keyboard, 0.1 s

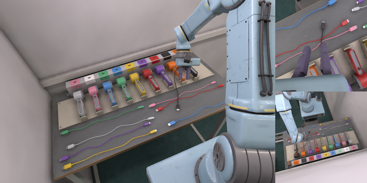R 169 503 540, -6 82 -57, -98 -15 -11, 24. Base. Camera 640, -6 73 68, 100 8 0

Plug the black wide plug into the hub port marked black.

> a6 f10 s10 k4 e2 l2
